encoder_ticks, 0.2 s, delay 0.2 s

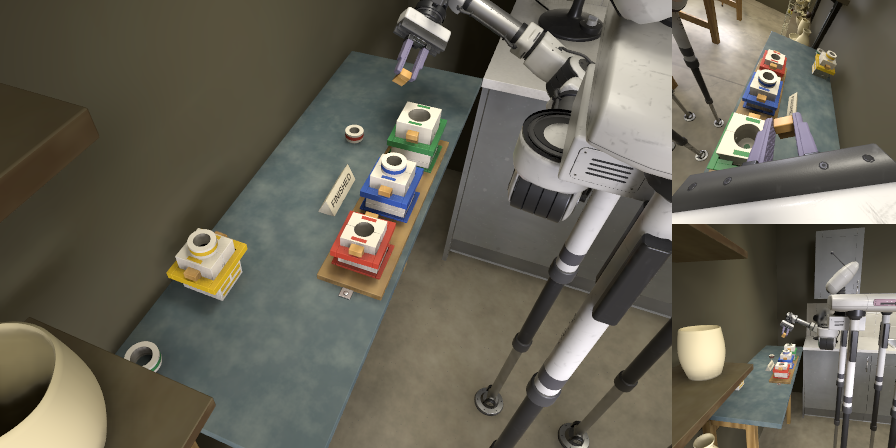R joints 97 85 -69 92 -33 105 -108, 567 -250 225, 5 85 -53, 84 25 48, 25. Torso joints 670. Base. Camera 312 718 830, 27 -61 -74, -92 -40 0
3152,3020,1268,3089,1668,3237,823,25,670,0,0,2048

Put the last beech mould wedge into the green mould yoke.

3190,2971,1158,2971,1821,3325,972,0,668,0,0,2048
